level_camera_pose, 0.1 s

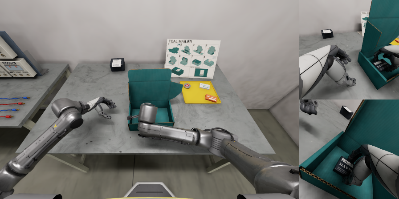R -26 637 404, 1 100 0, -5 0 100, 51, tips 13 16 134, 26 83 135, 7 83 135, -12 46 60. L -220 564 397, 57 82 -4, -6 0 -100, 60, tips 12 -13 134, 25 -89 136, 6 -89 135, -12 -89 131. Base. Head 0 49. Camera 670, 0 76 65, 100 0 0
R493659351501600500495500600051t500500500i500500500m500500500r500500500 L445641349557582496494500400060t500500500i500500500m500500500r500500500 B500500500 E500500

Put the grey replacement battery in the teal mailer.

R494662351500600500495500600036t501516498i499492499m500491498 Lr500500499 E501500
